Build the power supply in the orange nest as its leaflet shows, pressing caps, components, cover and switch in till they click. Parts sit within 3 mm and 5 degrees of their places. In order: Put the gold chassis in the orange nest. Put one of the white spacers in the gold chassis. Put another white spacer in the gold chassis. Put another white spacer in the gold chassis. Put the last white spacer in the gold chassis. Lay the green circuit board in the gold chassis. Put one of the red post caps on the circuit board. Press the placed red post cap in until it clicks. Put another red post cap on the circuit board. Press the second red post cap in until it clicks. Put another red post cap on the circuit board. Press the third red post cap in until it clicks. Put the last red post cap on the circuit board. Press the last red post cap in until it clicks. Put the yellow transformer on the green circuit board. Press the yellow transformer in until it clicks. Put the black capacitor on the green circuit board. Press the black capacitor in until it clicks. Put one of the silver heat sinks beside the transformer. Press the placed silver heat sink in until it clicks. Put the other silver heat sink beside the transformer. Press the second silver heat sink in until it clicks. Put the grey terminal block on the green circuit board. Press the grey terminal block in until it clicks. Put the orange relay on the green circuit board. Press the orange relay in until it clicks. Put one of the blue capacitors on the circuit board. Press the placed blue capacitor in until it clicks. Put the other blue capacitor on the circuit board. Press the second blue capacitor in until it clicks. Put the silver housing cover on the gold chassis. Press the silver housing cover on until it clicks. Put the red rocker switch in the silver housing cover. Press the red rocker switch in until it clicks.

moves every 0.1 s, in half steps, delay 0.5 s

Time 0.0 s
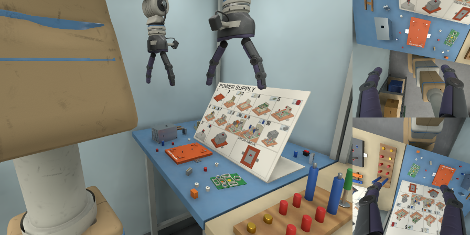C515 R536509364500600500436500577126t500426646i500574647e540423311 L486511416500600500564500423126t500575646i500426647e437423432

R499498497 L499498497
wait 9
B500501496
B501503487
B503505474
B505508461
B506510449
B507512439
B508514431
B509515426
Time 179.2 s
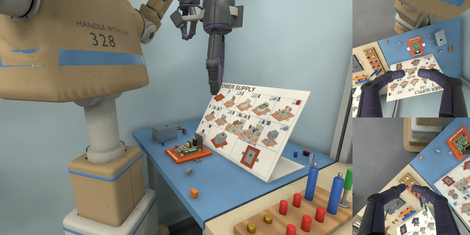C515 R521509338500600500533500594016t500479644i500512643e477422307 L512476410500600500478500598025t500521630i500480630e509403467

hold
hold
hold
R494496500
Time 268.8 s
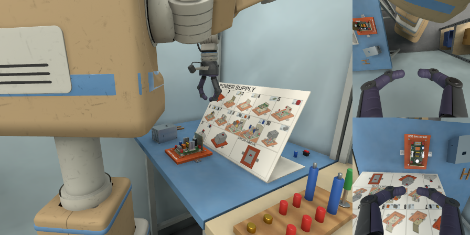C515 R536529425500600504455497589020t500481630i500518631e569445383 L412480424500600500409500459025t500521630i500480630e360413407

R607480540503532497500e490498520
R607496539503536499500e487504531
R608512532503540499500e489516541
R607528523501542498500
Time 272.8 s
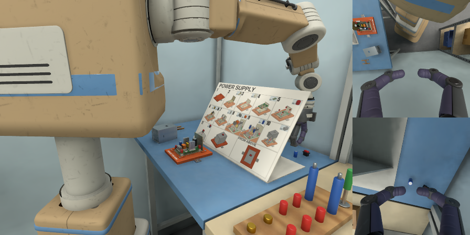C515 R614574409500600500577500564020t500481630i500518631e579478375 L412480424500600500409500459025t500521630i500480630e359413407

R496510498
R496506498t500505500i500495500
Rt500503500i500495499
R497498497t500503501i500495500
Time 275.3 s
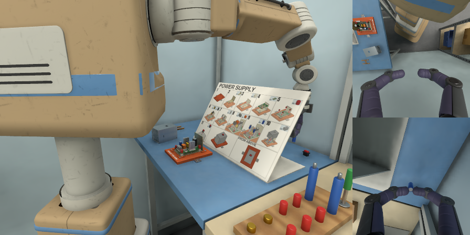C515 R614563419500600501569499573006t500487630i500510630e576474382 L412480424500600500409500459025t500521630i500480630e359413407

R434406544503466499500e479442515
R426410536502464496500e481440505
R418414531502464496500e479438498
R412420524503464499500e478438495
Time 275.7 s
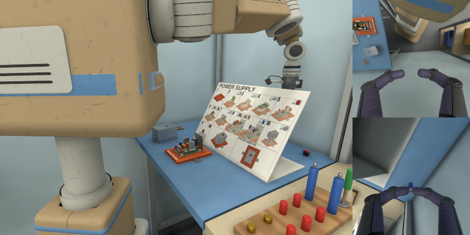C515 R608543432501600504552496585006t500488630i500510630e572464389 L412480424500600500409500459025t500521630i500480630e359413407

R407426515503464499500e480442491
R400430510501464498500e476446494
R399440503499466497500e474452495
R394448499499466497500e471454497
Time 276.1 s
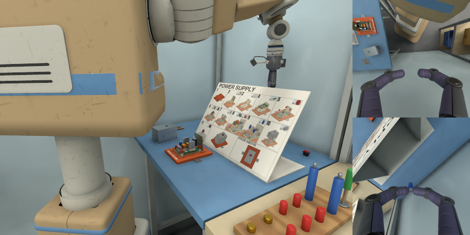C515 R594524441502600506528493596006t500488630i500510630e569451389 L412480424500600500409500459025t500521630i500480630e359413407

R388458492498466499500e469454496
R383464485497466501500e467452497
R382474481497468501500e468460499
R381484474496468500500e471470503
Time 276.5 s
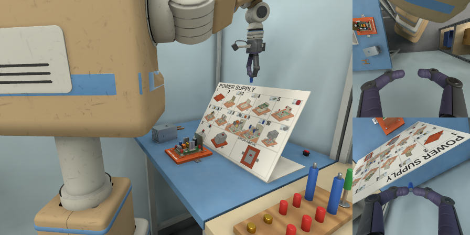C515 R574510445503600508502492600006t500488630i500510630e564439386 L412480424500600500409500459025t500521630i500480630e359413407

R381496469496470500500e475482509
R385506465497474503500e479490513
R386518461497478503500e481496518
R390530456497484503500e480500526
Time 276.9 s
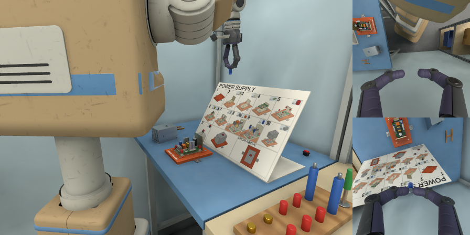C515 R554503443503600507481493598006t500488630i500510630e560431385 L412480424500600500409500459025t500521630i500480630e359413407

R400546454497490503500e480508533
R407560452e481522544
R422574452
R437586454498500506500
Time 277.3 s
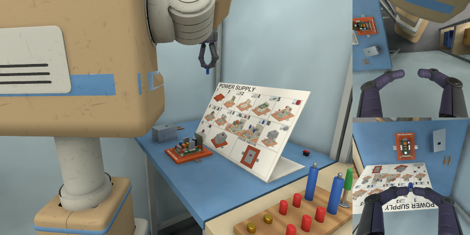C515 R530504437503600505461496592006t500488630i500510630e554426385 L412480424500600500409500459025t500521630i500480630e360413407

R453598456496502505500
R471604460
R489610465497500503500
R503610471e498576547
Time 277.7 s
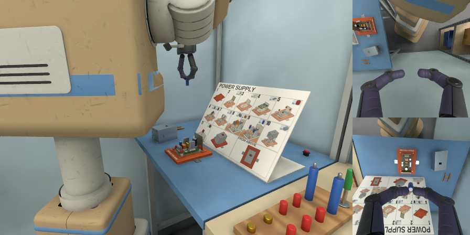C515 R510515428503600504455498589006t500488630i500510630e550427392 L412480424500600500409500459025t500521630i500480630e360413407

R518610477e509586536
R527608483499500502500e527604522
R528596490e533604509
R524580495e530586500
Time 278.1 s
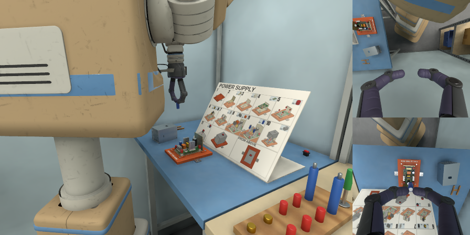C515 R502539418501600501456499590006t500488630i500510630e545441407 L412480424500600500409500459025t500521630i500480630e360413407

R512556496
R503536497
R499516497500500500500e505522498
hold
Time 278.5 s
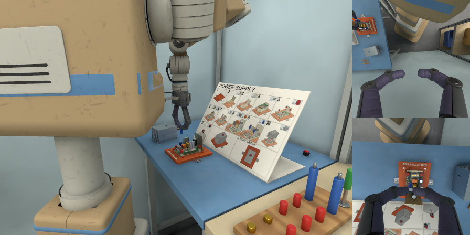C515 R506562415501600500455500590006t500488630i500510630e549461413 L412480424500600500409500459025t500521630i500480630e359413407

hold
hold
hold
hold
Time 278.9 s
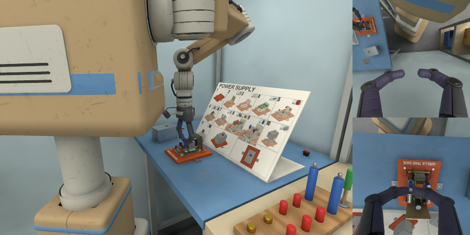C515 R508572415500600500455500589006t500488630i500510630e551470412 L412480424500600500409500459025t500521630i500480630e359413407

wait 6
R499504497506500502500
R499508497509500504500
R499508497
R499506497
R499506497
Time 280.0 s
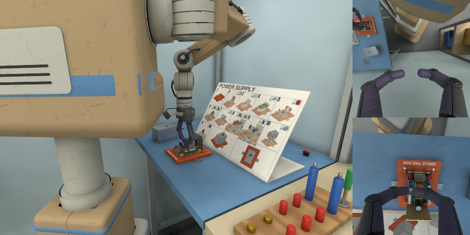C515 R508572415500600500455500590006t500488630i500510630e551470412 L412480424500600500409500459025t500521630i500480630e360413407

R498504499
R498504499
R499504497
hold
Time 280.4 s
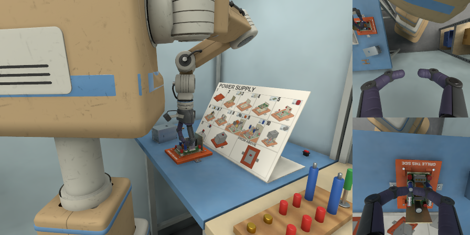C515 R508574415498600504455496589006t500488630i500510630e553473411 L412480424500600500409500459025t500521630i500480630e360413407

hold
hold
hold
hold
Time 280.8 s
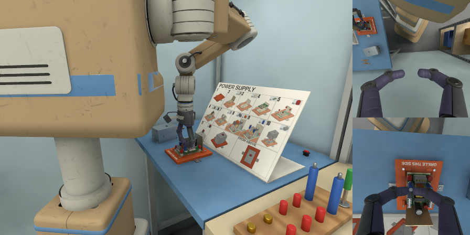C515 R508575415499600504455496589006t500488629i500510630e553473411 L412480424500600500409500459025t500521630i500480630e360413407

hold
hold
R499496497
R499490497501500498500
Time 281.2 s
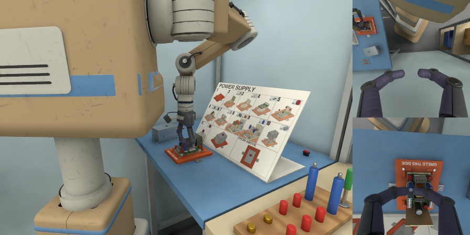C515 R508575415499600504455496589006t500488629i500510630e553473411 L412480424500600500409500459025t500521630i500480630e360413407

R499490497502500494500
R497494497504500491500
R497500497503500493500
R499502497
R501504498
R499504497e503514497
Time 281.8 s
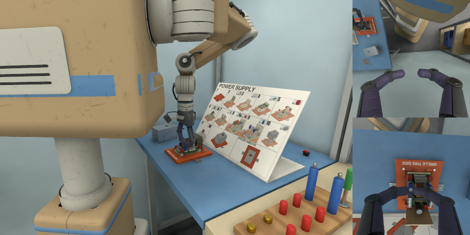C515 R508574415499600504455496589006t500488629i500510630e552473412 L412480424500600500409500459025t500521630i500480630e360413407

R499504497t500504499i500491495e504518495
Re507518494
R499500497
hold
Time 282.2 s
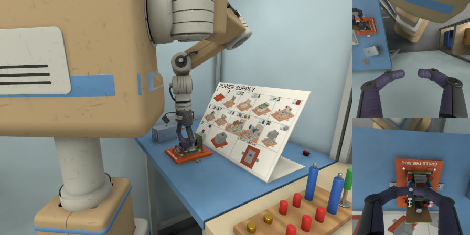C515 R508574415503600506455496589006t500488629i500510630e549473414 L412480424500600500409500459025t500521630i500480630e360413407

hold
Rt500502499i500496498
R498498499t500500499i500499500
Rt500498500i500502500
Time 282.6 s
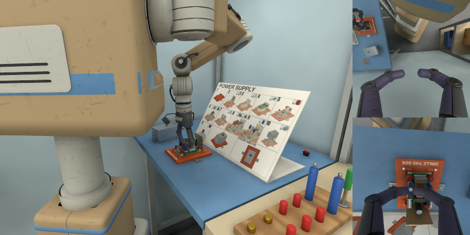C515 R508575415503600506455496589006t500487630i500510630e551476413 L412480424500600500409500459025t500521630i500480630e359413407

R499498497t500495500i500505500
R499494497497500503500
R497488497492500503500t500498500i500504500
R496486498492500503500
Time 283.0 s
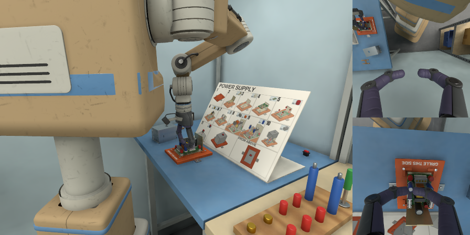C515 R508575415503600506455496589006t500487630i500510630e550476413 L412480424500600500409500459025t500521630i500480630e360413407

R496488498494500504500t500507500i500495500
R498494499i500495500
hold
R499500497t500503500i500495500
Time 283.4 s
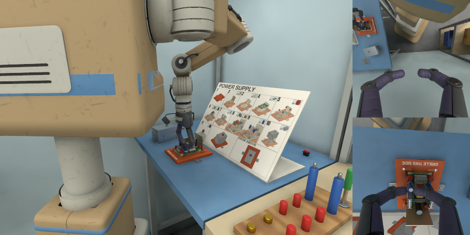C515 R508575415502600504455498589014t500483630i500514630e551475412 L412480424500600500409500459025t500521630i500480630e360413407

Rt500503500i500495500
Ri500495500
Rt500503500i500496500
Rt500504500
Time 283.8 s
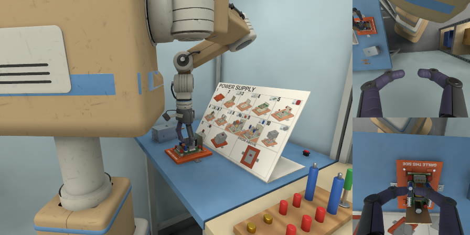C515 R508573415500600500455500589006t500489630i500511630e553475411 L412480424500600500409500459025t500521630i500480630e359413407

Rt500502498i500495497
Rt500501499i500496498
Rt500501499
R499498497i500496498
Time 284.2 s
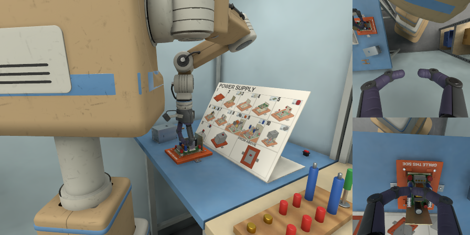C515 R508573415500600500455500589000t500492630i500506631e553475411 L412480424500600500409500459025t500521630i500480630e359413407

Rt500502499
R501498498
hold
R499498497
hold
R499500497t500501499i500497498
R499504497
R499508497
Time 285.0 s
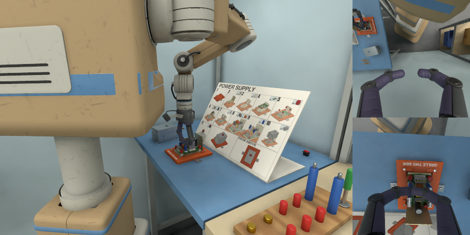C515 R508574415500600500455500589000t500492630i500505631e553475411 L412480424500600500409500459025t500521630i500480630e359413407

R499512497
R500514496t500506497i500491495
R502518496t500516490i500476483
R500522496t500524482i500467469
R500524496t500524482i500466468
